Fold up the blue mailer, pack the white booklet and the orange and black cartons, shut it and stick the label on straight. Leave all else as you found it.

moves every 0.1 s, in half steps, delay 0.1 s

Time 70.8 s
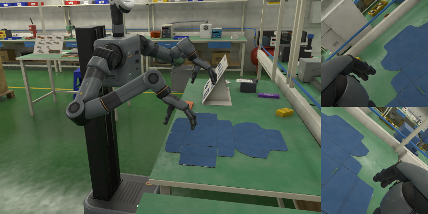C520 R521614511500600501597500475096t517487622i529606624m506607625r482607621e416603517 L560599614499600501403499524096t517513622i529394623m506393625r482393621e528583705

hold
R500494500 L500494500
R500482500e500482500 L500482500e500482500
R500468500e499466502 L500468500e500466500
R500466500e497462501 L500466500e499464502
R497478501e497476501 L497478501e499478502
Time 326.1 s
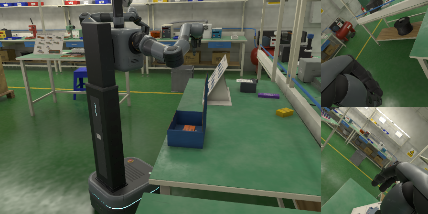C520 R557568701504593537511463592078t517499623i528593625m506594624r483594621e519557583 L469560821500600500427500431000t516458623i524447625m506447625r487449621e364521779

B513500499
B524500499
L505504507 B535500499
B544500500
R506502505 B552500500
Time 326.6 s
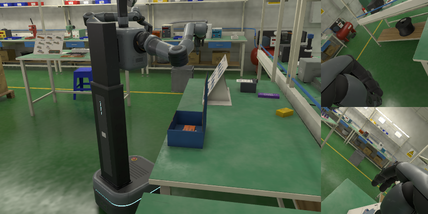C520 R565568708505593537511463592078t517499623i528593625m506594624r483594621e526558589 L478560828500600501427500431000t516458623i524447625m506447625r487449621e371521786

B558500500
B563500500
B566500500
B567500500
B566500500
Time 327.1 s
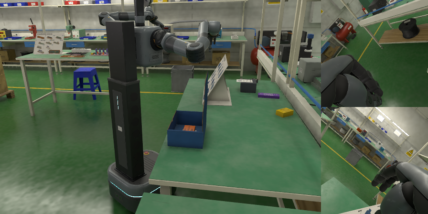C520 R590568731504593537511463592078t517499623i528593625m506594624r483594621e549558611 L503560852500600500427500431000t516458623i524447625m506447625r487449621e394521808

B564500500
B559500500
B552500500
B544500500
B535500500
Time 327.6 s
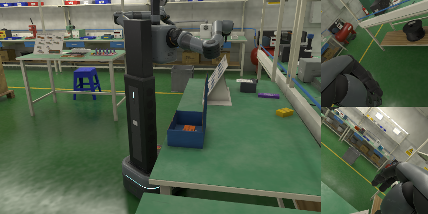C520 R615568755504593537511463592078t517499623i528593625m506594624r483594621e576558637 L528560876499600500427500431000t516458623i524447625m506447625r487449621e422521834

B526500500
B515500500
B505500499
B500500494
B500500486
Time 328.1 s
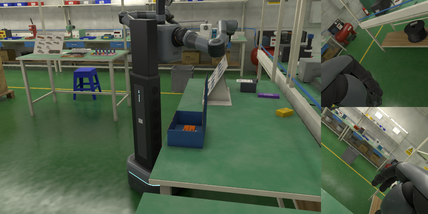C520 R621568760504593537511463592078t517499623i528593625m506594624r483594621e582558642 L533560881499600500427500431000t516458623i524447625m506447625r487449621e427521839

B501500476
R504502500 L506502501 B502500467
B503500460
B503500454
R499500497500502500500 B503500448
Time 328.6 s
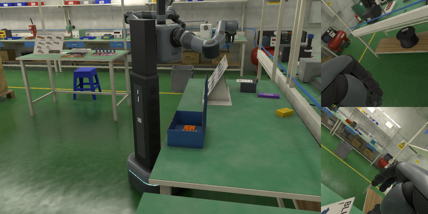C520 R623568746508593536521463590078t517499623i528593625m506594624r483594621e573558635 L550560875500600500420500440000t516458623i524447625m506447625r487449621e438521846

B503500441
L501498498 B504500435
L503500499 B505500430
R501500498 B505500426
L503500499 B505500422
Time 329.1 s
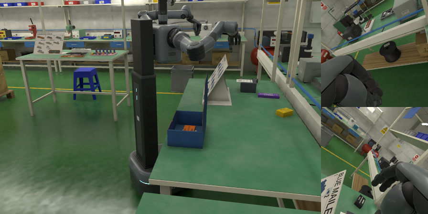C520 R624568713518593532545463581078t517499623i528593625m506594624r483594621e545558618 L588560857500600500407500463000t516458623i524447625m506447625r487449621e474521858

B505500419
B505500417
B505500417
B505499416
B505499416
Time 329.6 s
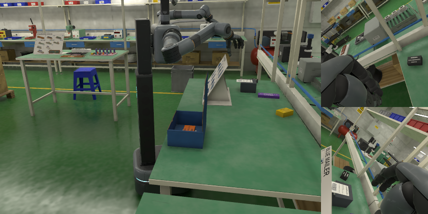C520 R616568679526593526565463566078t517499623i528593625m506594624r483594621e517558610 L620560827500600500401500490000t516458623i524447625m506447625r487449621e507521860

B505499417
B505499420
B505500425
B505500429
L499500502 B504500433
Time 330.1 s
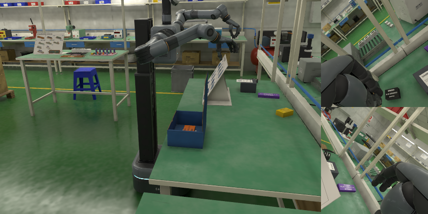C520 R594568644533593517583463542078t517499623i528593625m506594624r483594621e475558611 L646560783500600501402500522000t516458623i524447625m506447625r487449621e554521849

B504500438
B503500445
L499500502 B503500451
R501500503 B503500458
B503500466
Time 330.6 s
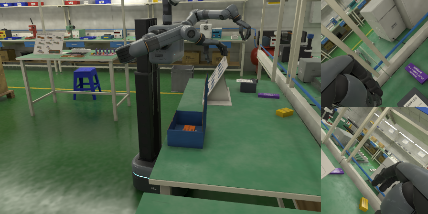C520 R577568628536593510589463525078t517499623i528593625m506594624r483594621e456558617 L654560755500600501408500540000t516458623i524447625m506447625r487449621e574521838

L501500503 B502500474
B501500482
R502498501 L498500504 B500500490
hold
hold
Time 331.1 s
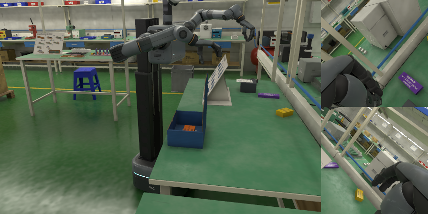C520 R570568622536593507591463518078t517499623i528593625m506594624r483594621e446557621 L656560743500600500412500547000t516458623i524447625m506447625r487449621e583521831

hold
hold
hold
hold
L515532528
L530564556500502500500t500507501i501494501m500492501r499491502
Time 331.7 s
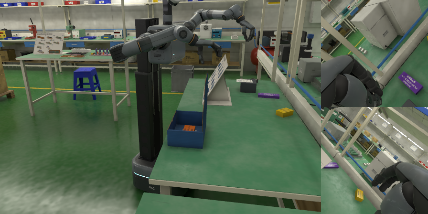C520 R570568622536593507591463518078t517499623i528593625m506594624r483594621e446557621 L656560744500600500412500547000t516458623i524447625m506447625r487449621e583521831

L536578570t500526502i502476503m500476502r498477503
L537576568500502500500t499537501i503466501m500467501r497466501
L536576566500502500500t500535499i503467499m500468499r497468498
L534576565500502500500t501521498i502480497
L533576567500502500500t501510499r499490498
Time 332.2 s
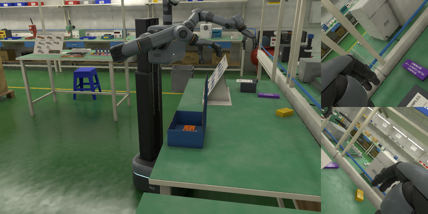C520 R570568622536593507591463519078t517499623i528593625m506594624r483594621e446558621 L666581762500600500413499549066t516495624i527412626m506411626r484412622e577520834

L535576567500502500500
L535576567499502497500r500498500
L535576567499502497500
L536574566500502500500
L536574566500502500500
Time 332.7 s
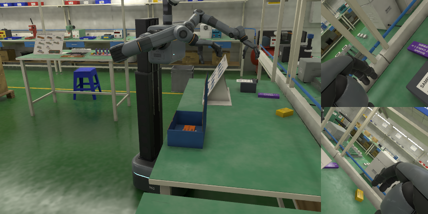C520 R570568622536593507591463519078t517499623i528593625m506594624r483594621e446558621 L674600779500600500414500550078t516501624i528406625m506406625r483406621e579522833

L535576567
L535576567501502498500
L535576567
L533570562500502500500
L520542540
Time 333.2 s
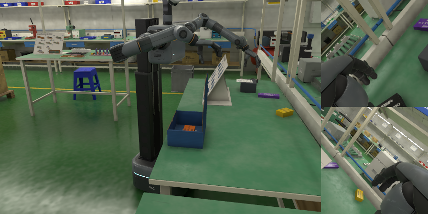C520 R570568622536593507591463518078t517499623i528593625m506594624r483594621e446558621 L684621797500600500415500552078t516501624i528406625m506406625r483406621e588530831

L507512513
hold
hold
hold
L515544492t500498500i500501500m500501500r500502500
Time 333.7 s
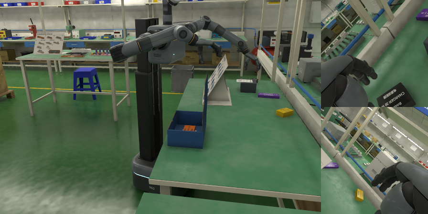C520 R570568622536593507591463518078t517499623i528593625m506594624r483594621e446557621 L686626802500600500415500553078t516501624i528406625m506406625r483406621e591534830

L527586482503502499500i500503500
L525596481t500494501i500505501m500502500r500501500e547560470
L518580487500502500500t501500500i500501500m500500499e534550473
L508562493t500501500i500499500e522542480
L501550498t500502499
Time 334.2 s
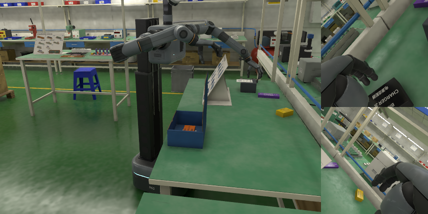C520 R571568622536593507591463518078t517499623i528593625m506594624r483594621e446558621 L691644798499600500416499554071t517497624i527410625m506408625r483407621e599545825

L499528502m500500501
L499510502i500499500
hold
hold
Lt500496500i500503500m500502500r500503500
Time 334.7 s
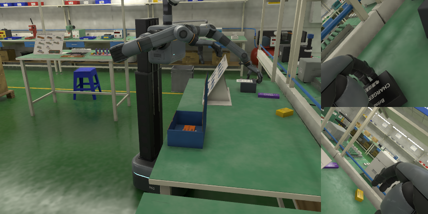C520 R570568622536593507591463519078t517499623i528593625m506594624r483594621e446558621 L691651798500600500416500554075t517499623i528408625m506407625r483407621e601550823

Lt500494500i500505500m500504499r500505500
Lt500494500m500505499
Lt500495500i500505500m500505500r500505500
Lt500495500i500505500m500505500r500505500
Lt500495500i500505500m500505500r500505500
Lt500495500i500505500m500505500r500505500
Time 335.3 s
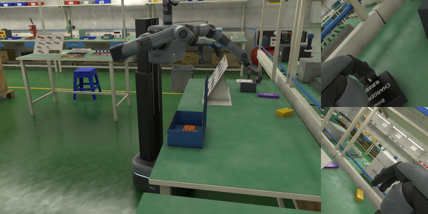C520 R570568622536593507591463519078t517499623i528593625m506594624r483594621e446558621 L691651798500600500416500554060t517491623i527415625m506414624r484414621e601550823

Lt500496500i500505500m500505500r500505500
Lt500496500i500505500m500505500r500505500
Lt500501500i500501500m500505500r500505500
Lt500499500m500499500r500501500
Lt500494500i500502500m500499500
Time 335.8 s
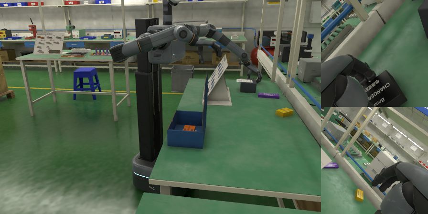C520 R570568622536593507591463519078t517499623i528593625m506594624r483594621e446558621 L691651798500600500416500554051t517488623i527420625m506421625r485421621e601550823

Lt500489500i500505500m500500499r500501500
Lt500489499i500506499m500503499
hold
Lt501490499i499507499m500504500
Lr500503499
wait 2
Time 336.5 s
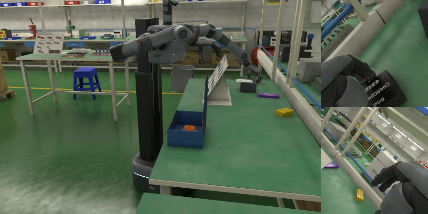C520 R570568622536593507591463519078t517499623i528593625m506594624r483594621e446558621 L691651798500600500416500554049t517487624i526421625m506421624r485421621e601550823

L500478500
L500454500
L498428499
L496412498500498500500
L498400499
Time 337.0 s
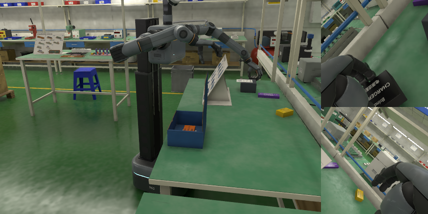C520 R570568622536593507591463519078t517499623i528593625m506594624r483594621e446558621 L691640798500600501416500554049t517487624i526421625m506421624r485421621e597542826

L495400493500498500500
L487406478
L475414460500498500500
L465420446
L460426437499498502500
